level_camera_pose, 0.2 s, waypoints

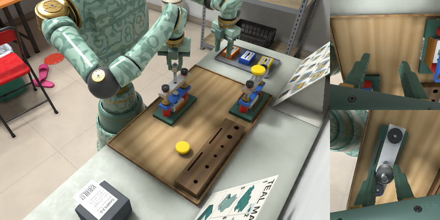R 16 594 816, 3 99 17, 99 0 -13, 27. L 219 632 965, 0 100 0, 62 0 -78, 50. Base. Camera 822, -3 71 70, 100 4 0
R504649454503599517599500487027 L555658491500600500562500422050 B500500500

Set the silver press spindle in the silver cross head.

R504650454503599517599499487000
